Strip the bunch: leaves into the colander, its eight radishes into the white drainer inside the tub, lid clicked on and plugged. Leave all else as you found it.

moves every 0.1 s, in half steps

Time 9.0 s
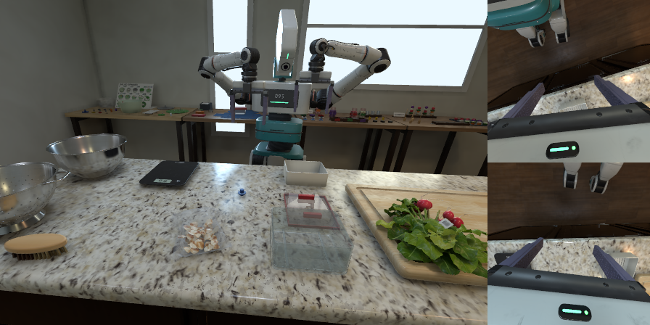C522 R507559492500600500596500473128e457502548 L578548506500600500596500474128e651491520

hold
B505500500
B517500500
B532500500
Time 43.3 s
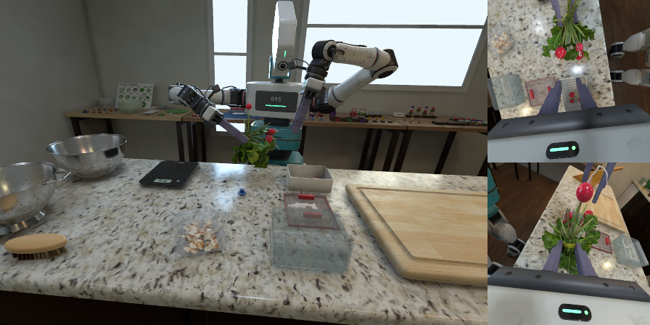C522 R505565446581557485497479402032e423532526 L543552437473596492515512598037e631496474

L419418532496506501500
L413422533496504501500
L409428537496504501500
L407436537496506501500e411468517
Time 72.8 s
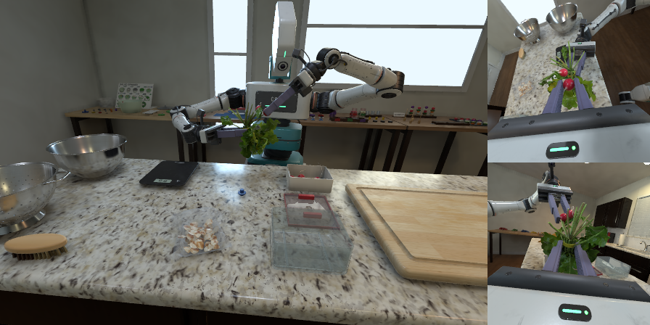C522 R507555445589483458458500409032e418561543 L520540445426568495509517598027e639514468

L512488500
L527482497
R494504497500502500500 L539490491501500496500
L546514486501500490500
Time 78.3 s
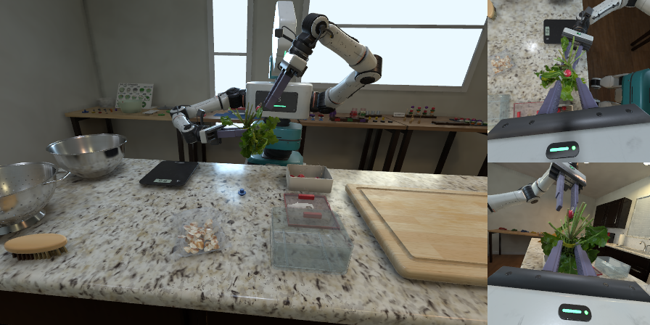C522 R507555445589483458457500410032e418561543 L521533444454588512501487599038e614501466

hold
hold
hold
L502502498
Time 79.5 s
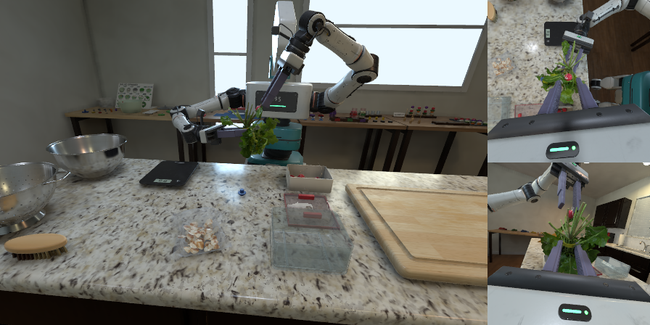C522 R506556446589483458457500410032e418561543 L518532443454588512501487599038e611501466

L469534504
L473530507
L481526510
L493522511502504496496
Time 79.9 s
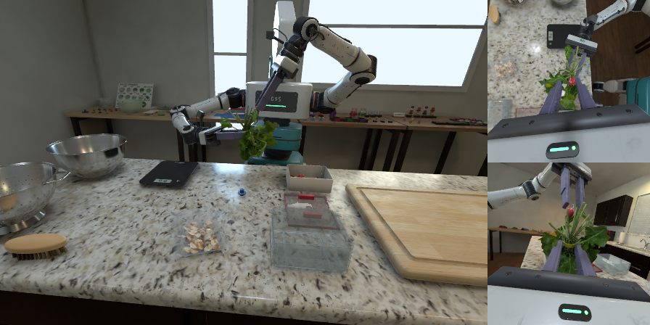C522 R506558446589485458457500410032e418561544 L514534442453588509499489599031e609502466

hold
L497520512504504497496
hold
L497522510507504495496
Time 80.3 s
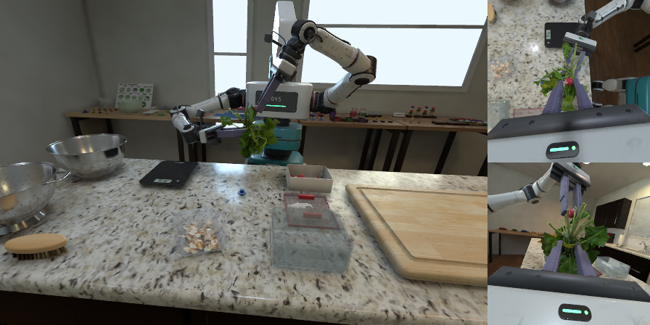C522 R506555446589483458457500410032e418561543 L513537444454588511501488599024e609502465

hold
L502498500500500500496
hold
L502498500500500500496
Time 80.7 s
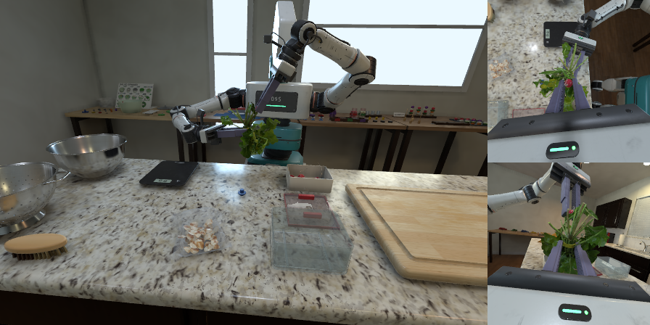C522 R507555446589482458457500410032e418561543 L513537444454588512501487599019e609503465

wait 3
L500500500500500500496
hold
hold
L508484499
L517472496e505486509
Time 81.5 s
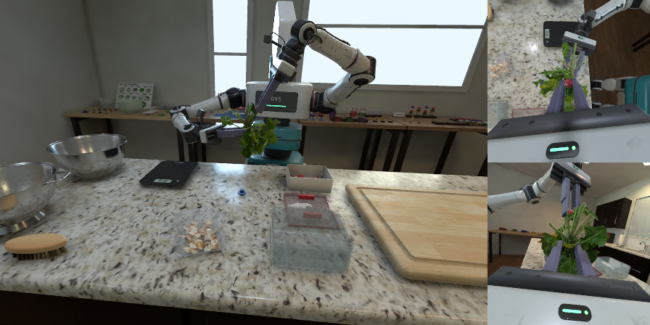C522 R507555446589482458458500409032e418561543 L514536444455588512501487599019e608502465

L531478492500502500500e517488508
L547500492501502496500
L564542492499504492500
L578574492499506490500
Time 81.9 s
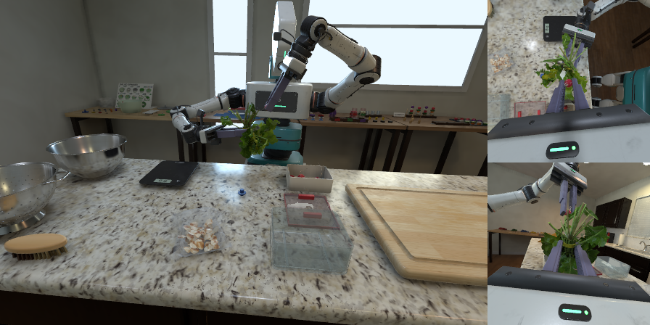C522 R506556446589483458457500410032e418561543 L524538442457590512502487599019e615503466

L586588491499508490500
L588592491500508488500
L588592493500506488500e564534506
L588592491500506488500
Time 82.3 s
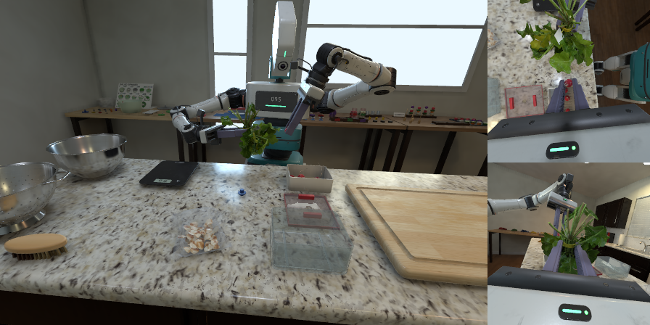C522 R506556445589483458457500410032e418561543 L543558440465593514506488599019e631512466

L590590491500508488500
L586594491500508488500
L567602492499504490500
L545606496499502494500e530536506
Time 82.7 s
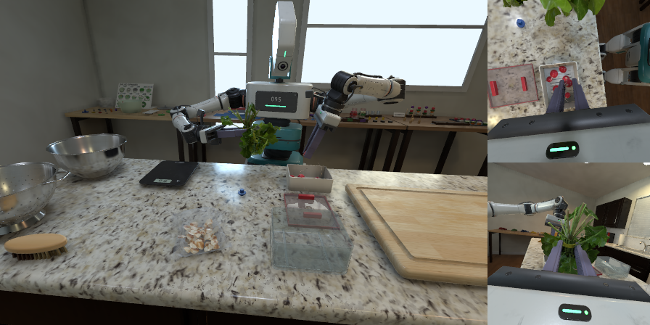C522 R507555445589483458457500410032e418561543 L561579438473595515510488599019e643521468

L522596499499502496500
L506580499498500498510
L500558500500500500508
L498536500
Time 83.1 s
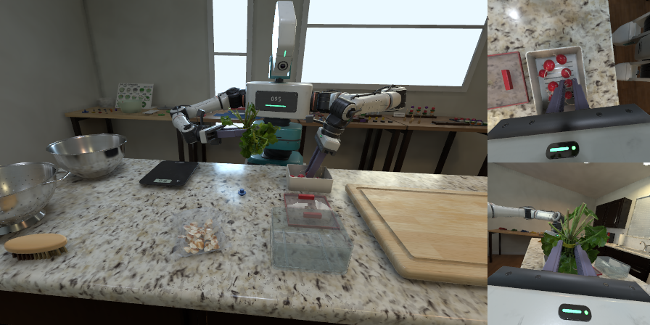C522 R506556445589483458457500410032e418561543 L564598438475596515511488599019e645528467

L498516500
L500504500
L500500500
hold
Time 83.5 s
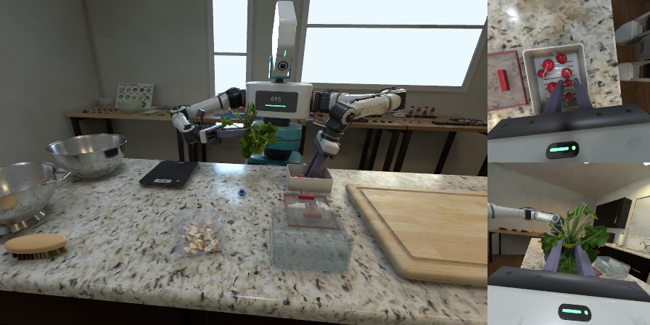C522 R506555445589483458457500410032e418561543 L564600438475596515511488599027e645529467

hold
hold
hold
hold
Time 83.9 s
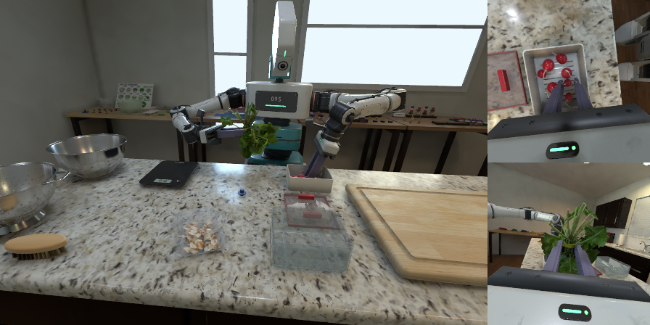C522 R506555445589483458457500410032e418561543 L564600438475596515511488599027e645529467

L500498500
hold
hold
hold
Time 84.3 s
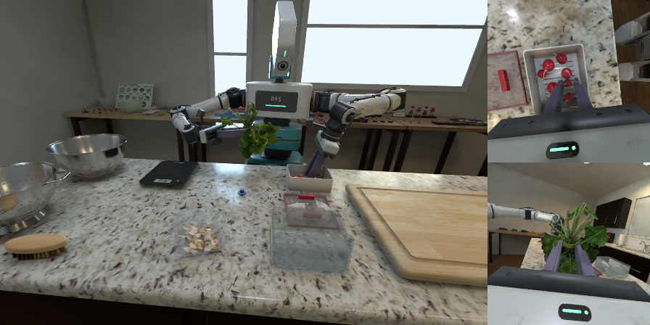C522 R506555445589483458457500410032e418561543 L564600438475596515511488599027e645529467

R498486498500510500500 L500478500
R497468494500522500500 L500454500
R495446491500538500500 L500424502e499468506
R491428489500550498500 L506406501e497460508
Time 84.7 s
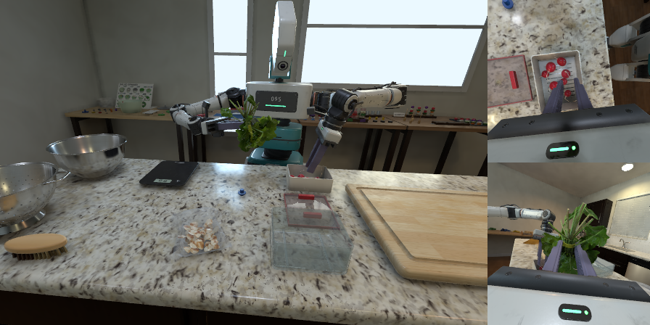C522 R506546444578483439438500421032e416560549 L564587438475596514511488599027e645525468

R489422489500554500500 L527404491e506466513
R489428489500554500500 L548412484e520474521
R491444493498542500500 L569426477
R489462495498528498500 L578442474
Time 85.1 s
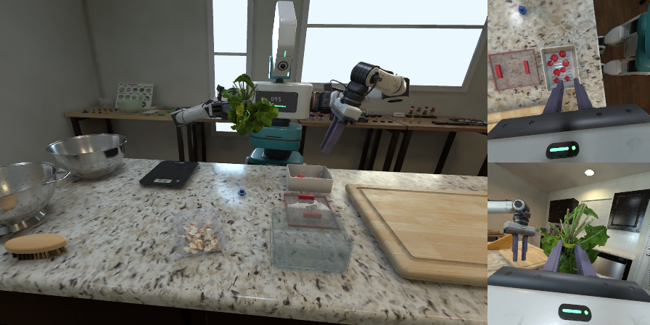C522 R504533442552483416415500447032e418565550 L576569434474596514511488599027e648519472

R493482495498514498500 L563458478
R498496498500504500500 L544472483
L523486493
R500498500
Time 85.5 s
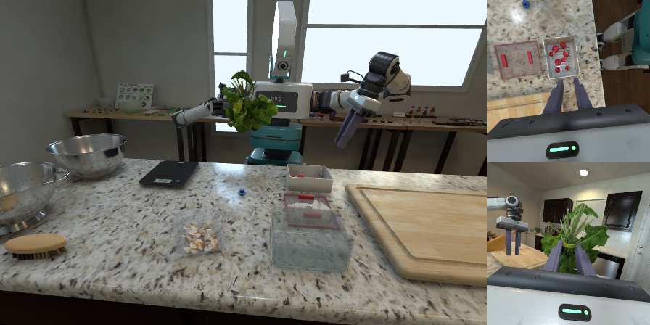C522 R503531442549483414413500451032e418566549 L584563431474596515511488599027e651518474

L500500500
hold
hold
B499500496
B499500488
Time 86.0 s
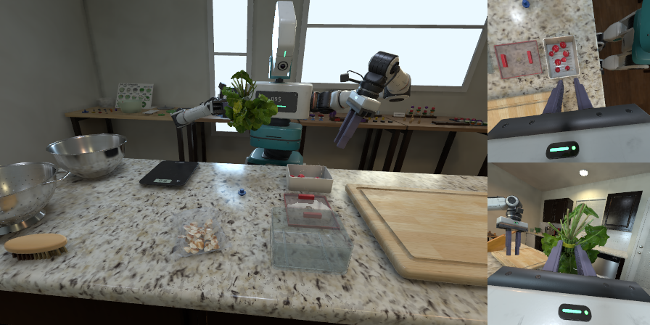C522 R503531442548483414413500451032e418566549 L584563431475596515511488599027e651518474

B500500479
R498500500 L498500500 B501500471
R498500500 B500500463
L498500500 B500500455
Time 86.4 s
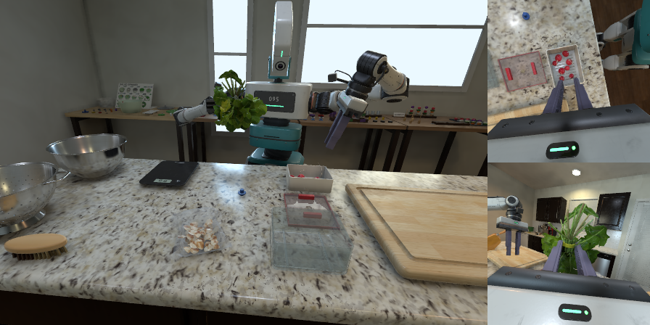C522 R492531446541483410409500459032e418566561 L572563429476596517520488597027e642518466

B500500448
R498500502 L498500500 B500500442
L498500500 B500500437
B500500432
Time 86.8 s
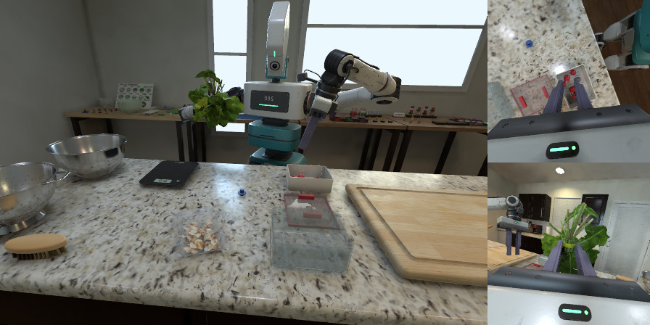C522 R473531459524483404403500475032e420566585 L548563427480596521537488592027e624518451

B500500428
B500500424
R500498500498502500500 B500500422
B500500420
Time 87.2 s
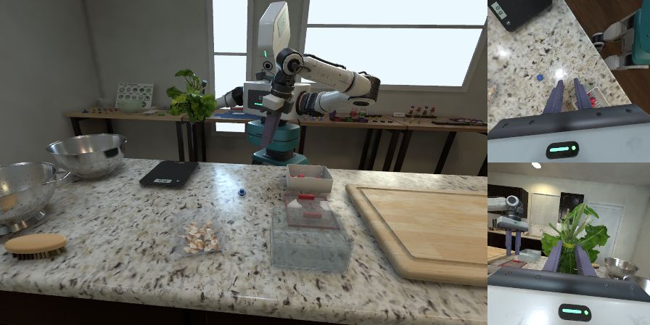C522 R451531480501483402400500499032e429566614 L517563432485596525557488581027e596518437

B500500420
R500500500 B500500420
B500500422
B500500424
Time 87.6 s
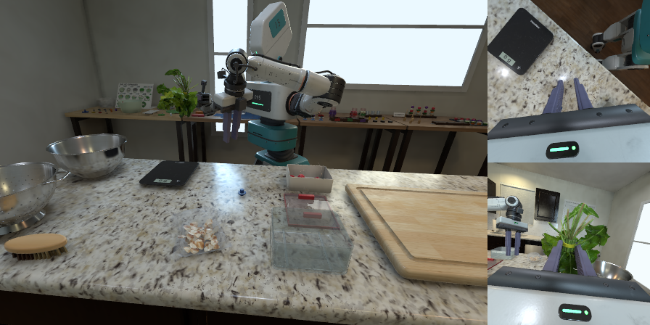C522 R434531507476482404403500524032e446567643 L486563444492596528575488565027e564518430

B500500427
B500500431
B500500436
B500500442
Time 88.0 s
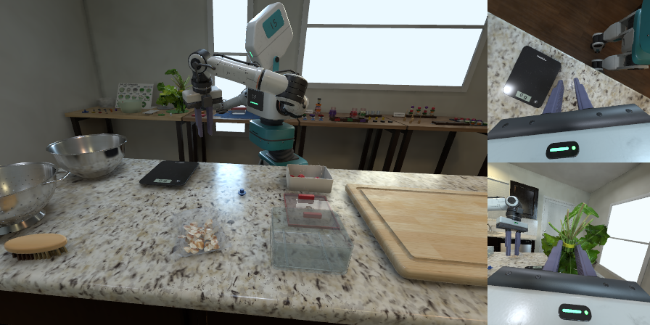C522 R425531534456482412410500544032e465567664 L462563461498596529587488547027e535518430

B500500448
R500500498 B500500455
B500500462
L500500498 B500500470
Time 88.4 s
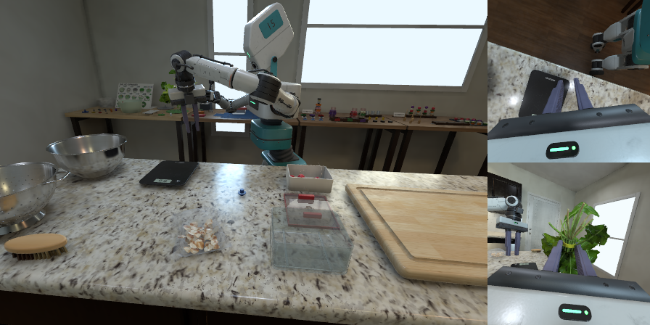C522 R422531552444482419418500557032e481567675 L448563475502596529593488534027e516518434

R500498498 B500500478
R500498498500498500500 L502500498 B500500487
R501498496 L502500498 B501500495
B508500499
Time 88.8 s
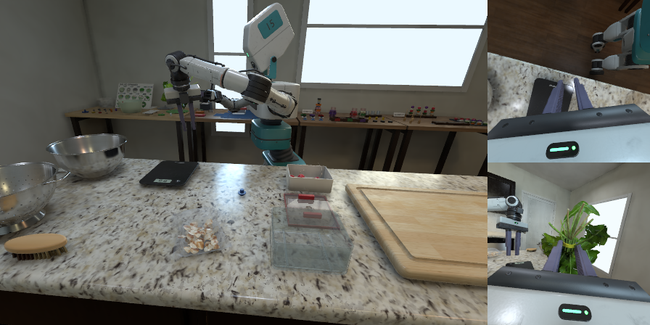C522 R422531558441483421420500560032e486566678 L444563479503596529595488529027e510518435

B520500500
L496502499 B534500501
B546500501
R496502499 B554500501
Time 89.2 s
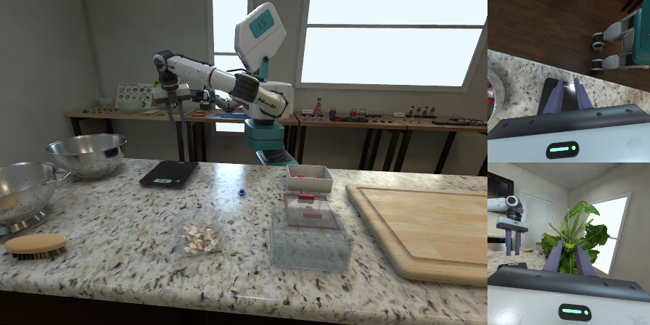C522 R408531555441483421420500560032e472566676 L431563477503596529595488530027e497518433

B558500500
B558500500
B553500501
B545500501
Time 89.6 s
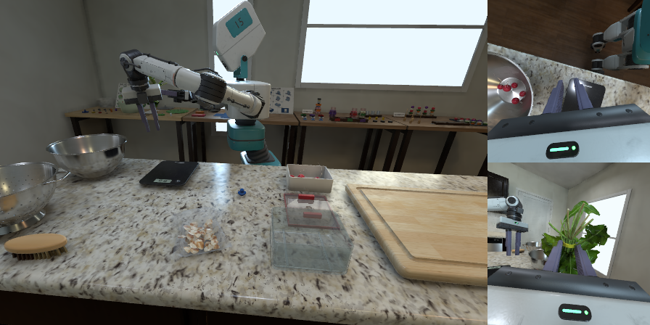C522 R383531551441483421420501560032e447566672 L406563473503596529595488530027e472518429

B534500500
B521500500
B508500501
B500500505
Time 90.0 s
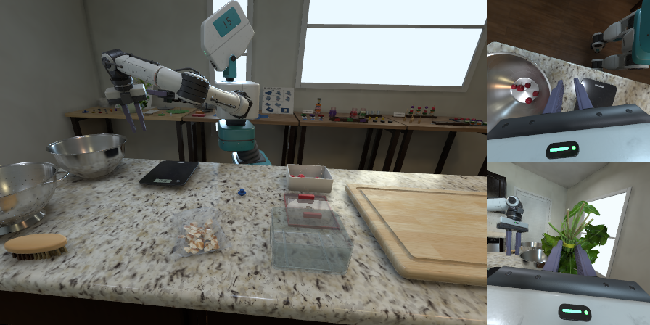C522 R372531550441483421420501559032e436566670 L395563471504596529595487530027e462518428

B498500513
B499500523
B500500532
R500500498 L500500498 B501500540
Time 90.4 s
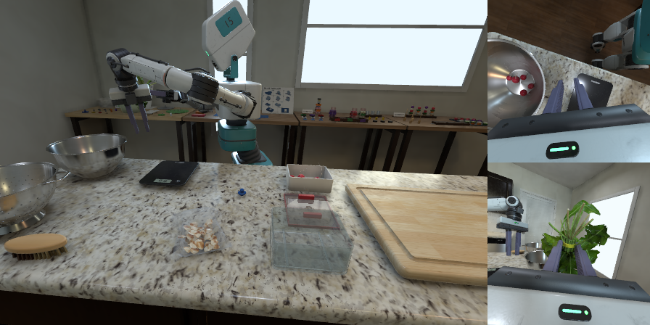C522 R374531541447483417416500554032e429566666 L402563465501596529592488536027e471518426

L502500498 B501500547
R500500498 B500500554
B500500561
B500500567
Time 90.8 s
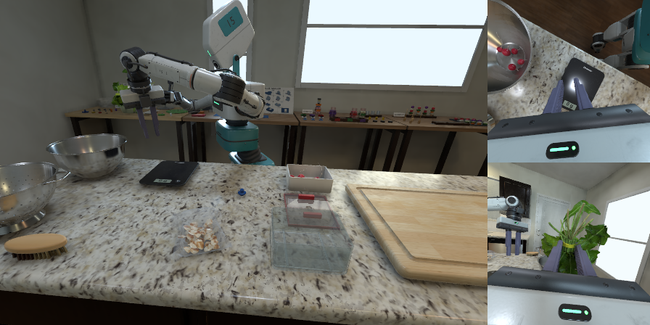C522 R378531520461482410408500539032e412567652 L418563449496596529585488551027e493518422

L502500498 B500500571
B500500574
R502498498 B500500577
B500500579
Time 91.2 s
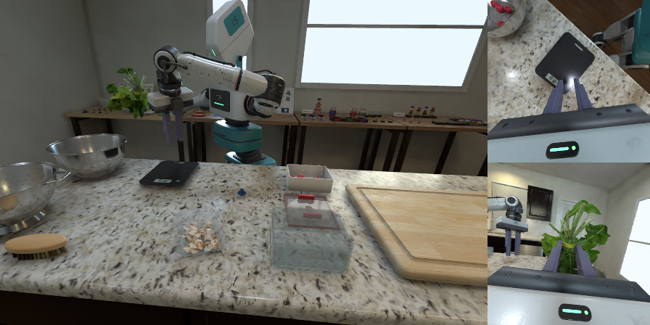C522 R389531492483482403402500517032e392567628 L445563433490596527571488569027e524518423

B500500579
B500500579
B500500578
B500500575
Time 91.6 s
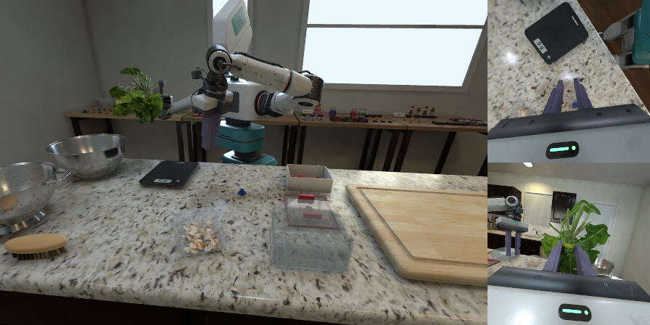C522 R408531466507482402400500493032e377567599 L477563423483596524552488584027e555518433

B500500571
B500500567
R498500502 B500500562
B500500556
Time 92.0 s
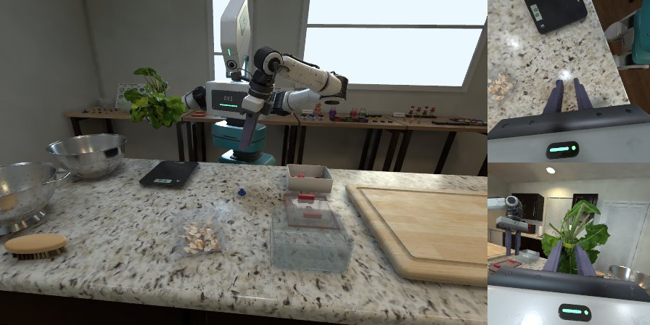C522 R428531449527482405404500472032e370567572 L505563420479596520533488593027e580518447

L498500500 B500500549
B500500541
B500500533
L498500502 B500500525
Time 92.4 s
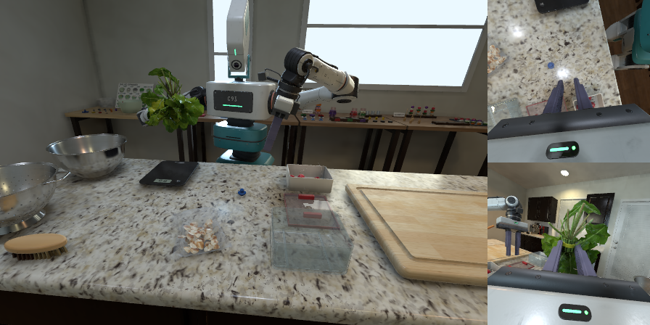C522 R443531440540483410408500460032e369567555 L522563422476596517521488597027e593518458

R498498502 B500500516
L498498500 B500500507
hold
L498500500
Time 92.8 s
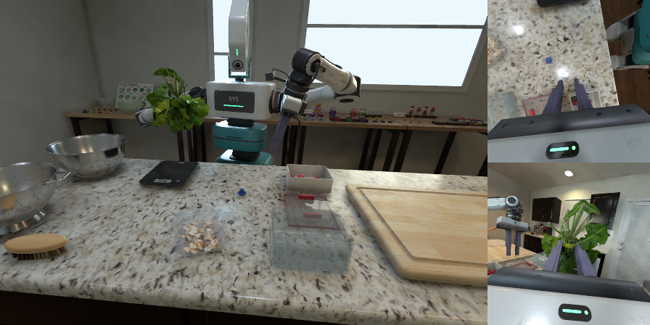C522 R446531438542483411410500457032e369566551 L526563422476596516518488598027e596518460

hold
hold
R481500488502506500500 L519506506500502500540
R459500473506512501500 L539514511500508500540
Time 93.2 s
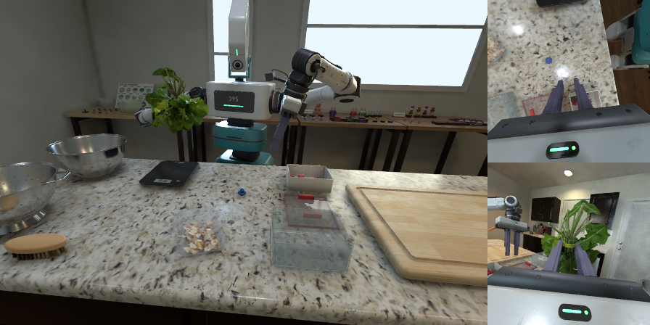C522 R444531437541483410409501459032e369566551 L527564423476596517519488597027e597519461

R433502453512520500500 L551518514500528502540
R405504438518526500500 L554518517500548502540
R388504429520530501500 L552518519500558502540
R382502427520534501500 L550518518502562502540
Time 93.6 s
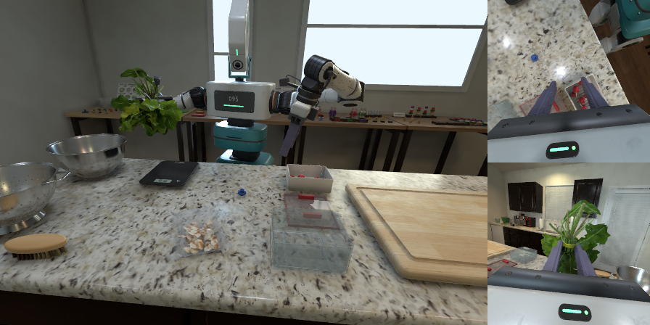C522 R425532425524495403403505476032e367557548 L539568426481595523548489587067e602523464

R385502425520536501500 L548518516502564502528
R385504425520534501500 L549516514501564504500e507506505
R382504427520534501500 L549516514503562506500e507504505
R382504429520534501500 L548514516505562507500
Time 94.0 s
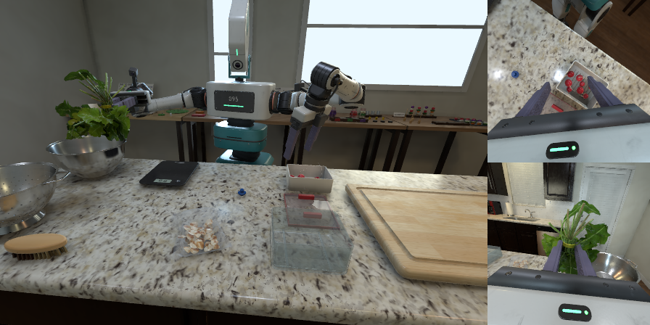C522 R399533408498511401400506503032e368551538 L550571430490594531584491554095e604525464

R382504429520534501500e525480433 L550516516507562509500
R382504429518536500500 L549516514507562509500e507498507
R384502431518536500500 L539522513509558509500e501488504
R387502433518534500500 L525526509509554509500e496494498
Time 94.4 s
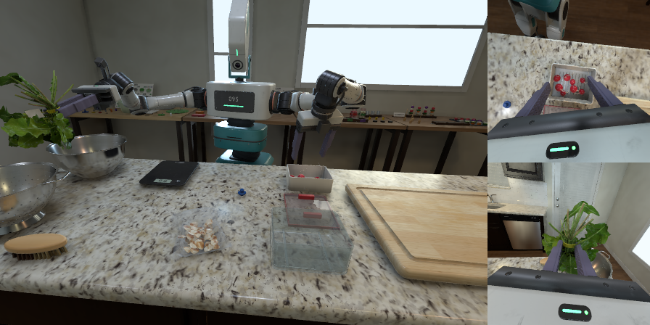C522 R372534392472526407405504529032e375545522 L560575433500592539599496510095e605525466

R401504439514526500500 L514526504505538507500e497504496
R414504445510518501500 L504524501503520504500e497504496
R427516454506512501500 L500520502504510502500
R453562470504506502500 L500510502
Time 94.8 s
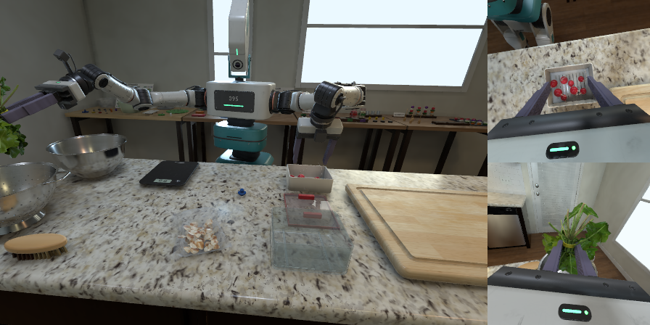C522 R352535380459534415410501544032e386537508 L561581434504591542599500490095e604526465

R476606483 L500502500500502500500
R491622493
R498610500
R502586500
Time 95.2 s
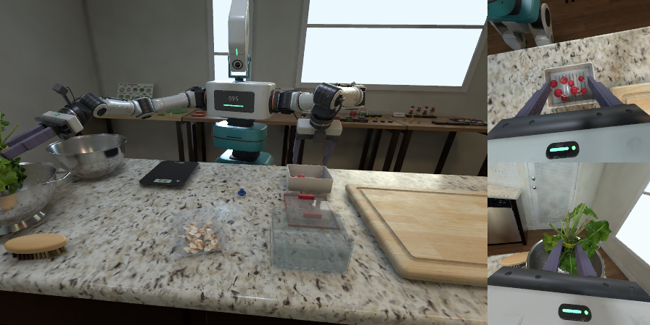C522 R349559378458534416410500544032e386548509 L561581434505591542599500489095e604526464

R502562500
R502548500
R502536500500500500540
R502520500500500500540
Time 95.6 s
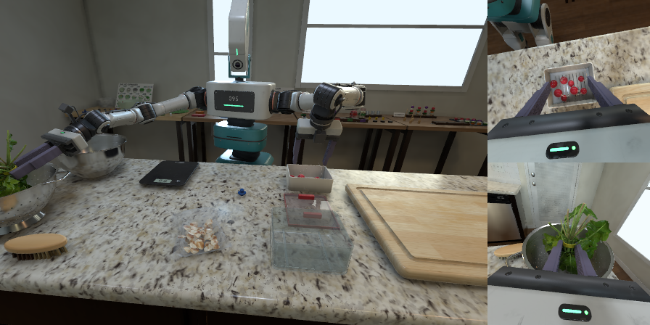C522 R349571378458534416410500544032e387553509 L561581434505591542599500489095e604526464

R500504500500500500540
R500498500500500500540
R500500500500500500526
hold
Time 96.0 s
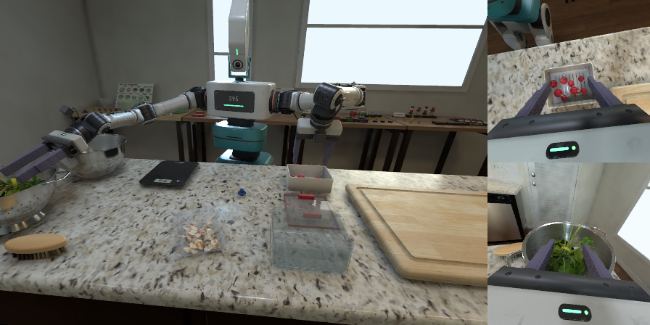C522 R349571378458534416410500544072e387554509 L561581434505591542599500489095e604526464

hold
hold
hold
hold
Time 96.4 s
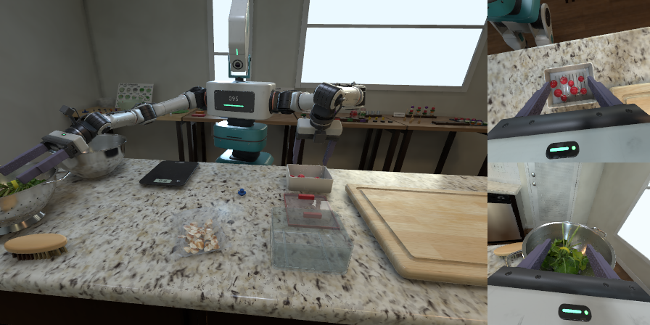C522 R349571378458534416410500544090e387554509 L561581434505591542599500489095e604526464

hold
hold
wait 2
R498500498
hold
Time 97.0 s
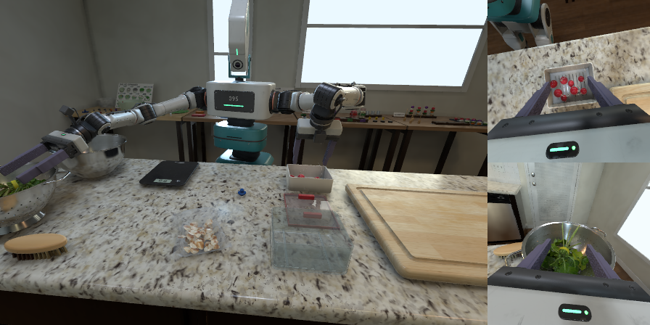C522 R349572378458534416410500544090e387554509 L561581434505591542599500489095e604526464

hold
hold
L502514500
L502528502
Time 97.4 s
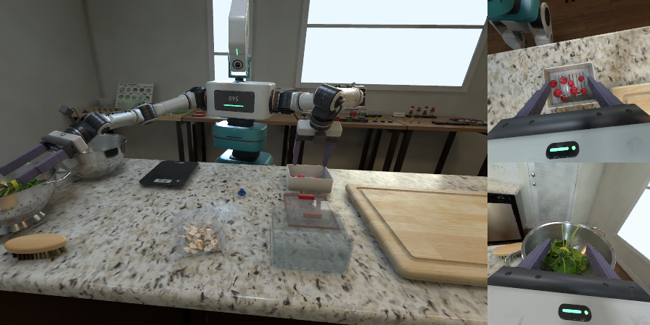C522 R349571378458534416410500544090e387554509 L562583434505591542599500489095e604526465

L502538502
L502540500500500500533
L502536500
L500530500
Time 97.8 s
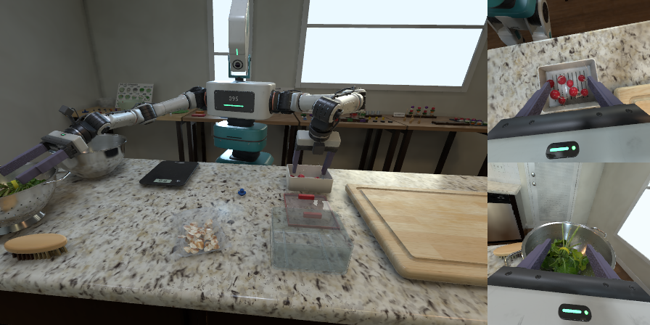C522 R349571378458534416410500544090e387554509 L562591434505590542599500489103e605529465

L500518500
hold
hold
R500500500
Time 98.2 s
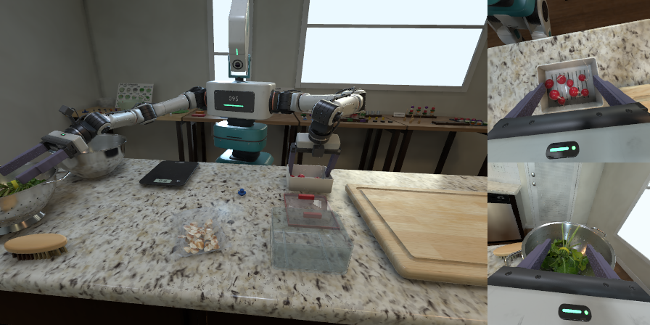C522 R349571378458534416410500544090e387554509 L562592434505590542599500489123e605530465

hold
hold
R508494517 L497484492498502500500
R518486536 L496466483498508500500
